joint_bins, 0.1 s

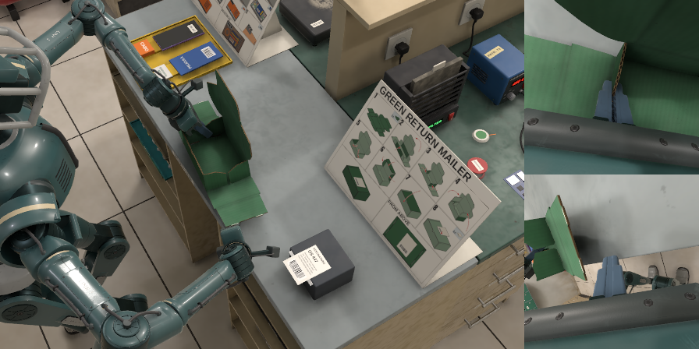R joints 103 72 -120 101 132 -45 10, 466 -265 892, 21 65 -73, -1 -75 -67, 0. L joints 92 38 -105 111 56 -62 88, 513 97 885, 51 -15 -85, 0 -99 17, 3. Torso joints 350. Base. Camera 247 -1022 2278, 21 54 -82, 93 -38 -1

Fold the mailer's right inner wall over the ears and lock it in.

127 123 129 128 127 132 132 1 128 128 128 128 128 128 128 1 128 128 128 128
